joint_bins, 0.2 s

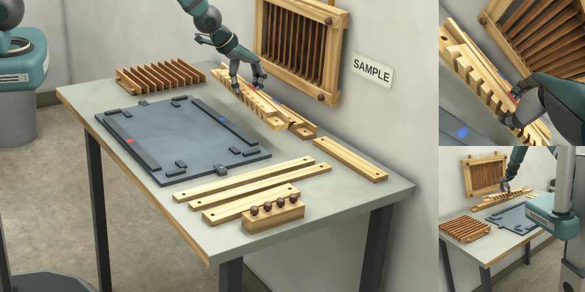R joints 1 46 96 0 -17, 690 -4 100, 3 -18 -98, 97 23 -1, 37, tips 15 20 124, 21 72 125, 4 72 125. Torso joints 748. Base. Camera 245 -1584 763, 20 87 -46, 98 -22 1

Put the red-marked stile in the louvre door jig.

134 120 131 145 158 58 128 128 128 128 128 128 128 128 128 128 128 128 128
